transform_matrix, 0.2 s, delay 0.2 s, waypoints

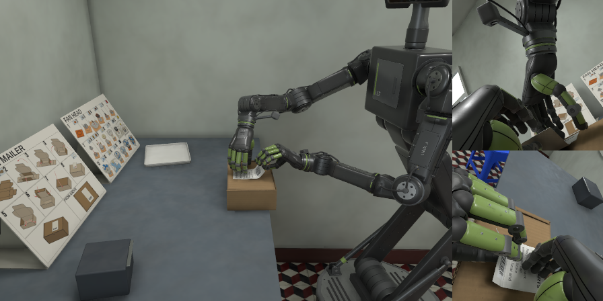R 578 -12 94, -5 -10 -99, 45 89 -11, 49, tips 15 14 124, 21 76 126, 4 80 125, -12 80 122, -27 82 109. L 534 22 117, 91 1 -41, -41 -4 -91, 18, tips 16 -29 124, 22 -61 126, 4 -62 125, -12 -60 122, -27 -59 110. Base. Camera 757 1133 605, -9 -93 -36, -99 10 -2
right matrix: -0.893 0.447 -0.055 0.578 0.450 0.888 -0.096 -0.012 0.006 -0.110 -0.994 0.094; gripper: 0.049; thumb: 0.015 0.014 0.124; index: 0.021 0.076 0.126; middle: 0.004 0.080 0.125; ring: -0.012 0.080 0.122; little: -0.027 0.082 0.109
left matrix: 0.030 -0.411 0.911 0.534 -0.999 -0.042 0.014 0.022 0.032 -0.910 -0.412 0.117; gripper: 0.018; thumb: 0.016 -0.029 0.124; index: 0.022 -0.061 0.126; middle: 0.004 -0.062 0.125; ring: -0.012 -0.060 0.122; little: -0.027 -0.059 0.110
base: 0.000 0.000 0.000

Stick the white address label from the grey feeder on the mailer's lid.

right matrix: -0.890 0.452 -0.066 0.576 0.457 0.882 -0.119 -0.014 0.004 -0.136 -0.991 0.085; gripper: 0.054; thumb: 0.015 0.015 0.125; index: 0.020 0.086 0.126; little: -0.027 0.083 0.109
left matrix: 0.029 -0.415 0.909 0.532 -0.999 -0.042 0.013 0.022 0.032 -0.909 -0.416 0.115; gripper: 0.029; thumb: 0.015 -0.021 0.124; index: 0.021 -0.065 0.125; middle: 0.004 -0.065 0.125; ring: -0.012 -0.066 0.122; little: -0.028 -0.067 0.109
base: 0.000 -0.001 0.000
